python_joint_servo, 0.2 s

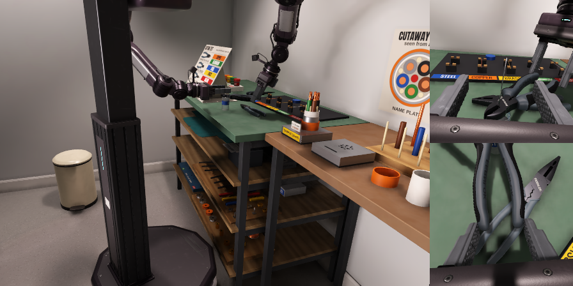R joints 68 20 -102 62 -56 15 15, 489 -50 924, -19 38 -91, 90 44 0, 54. L joints -5 30 -65 81 51 21 34, 421 81 948, 93 -37 0, -37 -93 1, 78. Torso joints 931. Base. Camera -422 -959 1187, 57 75 -35, 80 -60 2
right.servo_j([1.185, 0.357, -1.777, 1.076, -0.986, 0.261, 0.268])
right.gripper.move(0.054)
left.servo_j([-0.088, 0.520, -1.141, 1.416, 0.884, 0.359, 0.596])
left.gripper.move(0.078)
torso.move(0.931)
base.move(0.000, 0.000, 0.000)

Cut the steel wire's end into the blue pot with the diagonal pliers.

right.servo_j([1.185, 0.358, -1.777, 1.078, -0.987, 0.260, 0.269])
right.gripper.move(0.044)
left.servo_j([-0.060, 0.612, -1.166, 1.502, 0.795, 0.303, 0.593])
